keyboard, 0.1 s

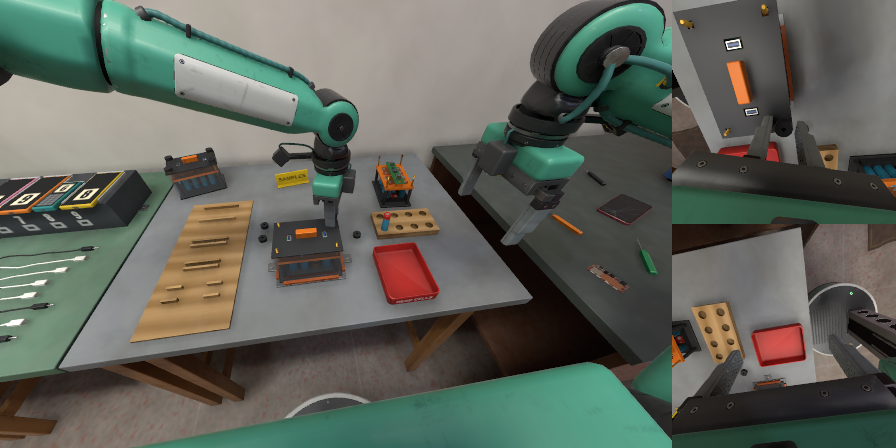R 246 242 275, 0 100 0, 14 -1 -99, 110. L -9 339 368, 0 100 0, 19 0 98, 29. Base. Head -8 45. Camera 457, 0 71 71, 100 0 0

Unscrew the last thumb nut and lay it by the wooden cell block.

L> e10
